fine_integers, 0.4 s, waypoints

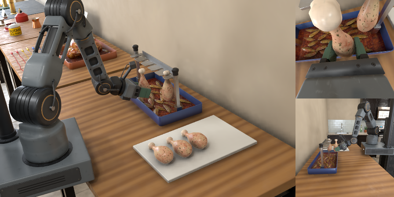R 478 270 100, 90 10 -43, 11 -99 -1, 49. Base. Camera 91 -1060 734, 26 86 -44, 94 -33 -10
47762,26951,10017,-25985,-1420,-16411,4930,0,0,0

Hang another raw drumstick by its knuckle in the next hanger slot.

53467,27596,10060,-25981,-1429,-16405,4582,22,0,-4
